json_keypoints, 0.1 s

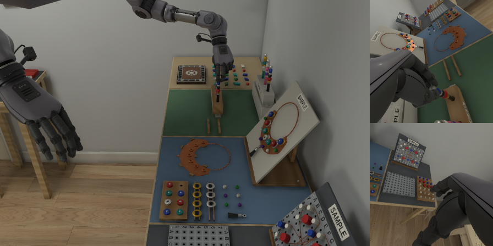R 430 -399 373, 0 0 -100, 100 0 0, 96, tips 15 -12 123, 26 105 124, 5 106 125, -16 106 122, -40 102 103. L 428 432 157, 1 1 -100, -63 77 0, 5, tips 15 -36 124, 21 -56 125, 5 -56 125, -12 -43 56, -28 -40 51. Base. Camera 942 -742 777, -42 72 -55, 87 49 -1
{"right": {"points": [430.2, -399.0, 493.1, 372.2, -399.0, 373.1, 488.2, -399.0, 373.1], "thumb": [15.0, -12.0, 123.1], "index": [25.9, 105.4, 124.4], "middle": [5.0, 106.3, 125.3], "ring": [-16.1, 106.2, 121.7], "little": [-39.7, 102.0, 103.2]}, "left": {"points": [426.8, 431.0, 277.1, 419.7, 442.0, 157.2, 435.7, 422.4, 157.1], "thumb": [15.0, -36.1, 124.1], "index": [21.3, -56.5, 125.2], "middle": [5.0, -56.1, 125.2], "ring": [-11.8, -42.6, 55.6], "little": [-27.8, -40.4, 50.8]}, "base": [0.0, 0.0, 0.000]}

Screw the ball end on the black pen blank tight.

{"right": {"points": [430.3, -399.3, 493.3, 372.3, -399.3, 373.3, 488.3, -399.3, 373.3]}, "left": {"points": [428.9, 432.3, 278.1, 426.6, 442.4, 158.2, 431.2, 423.0, 158.1], "thumb": [16.0, -48.8, 120.0], "index": [20.3, -48.8, 122.4], "middle": [5.0, -49.6, 122.3], "ring": [-11.6, -42.6, 55.5], "little": [-27.4, -39.7, 51.5]}}
